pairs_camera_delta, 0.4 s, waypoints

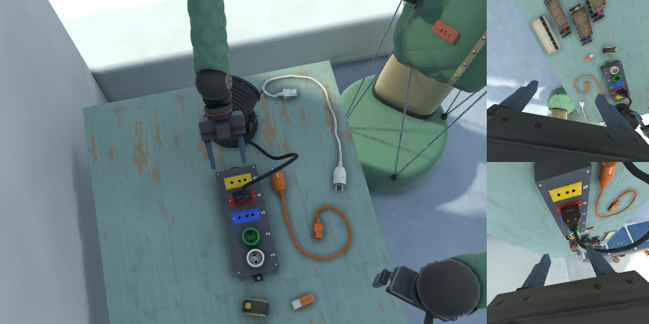R -39 -3 1314, 16 92 37, 98 -19 6, 68. L 309 256 969, 1 31 95, -89 -44 15, 110. Camera 1470, 0 -32 -95

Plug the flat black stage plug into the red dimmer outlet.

done
